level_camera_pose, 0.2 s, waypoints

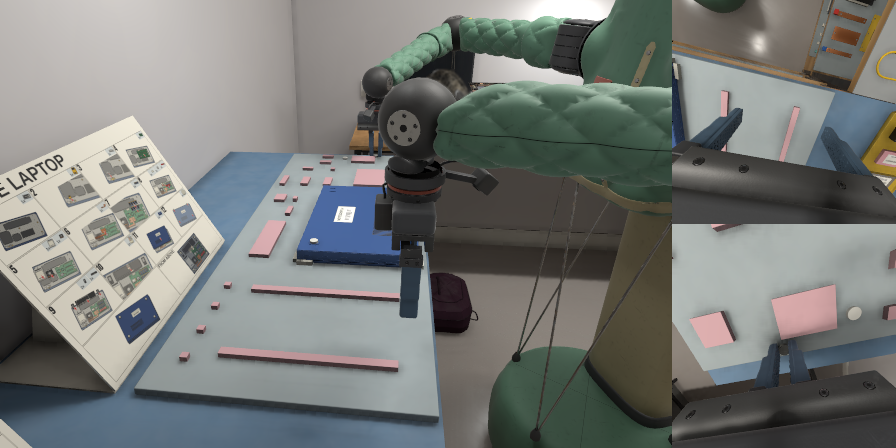R 116 440 1398, 0 100 0, -99 0 12, 14. L 89 334 517, 0 100 0, -13 0 -99, 110. Base. Camera 467, -1 44 90, 100 1 0
R529610600500600500401500512014 L522583379500600500487500401110 B500500500

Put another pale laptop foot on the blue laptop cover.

R529607600500600500401500512000
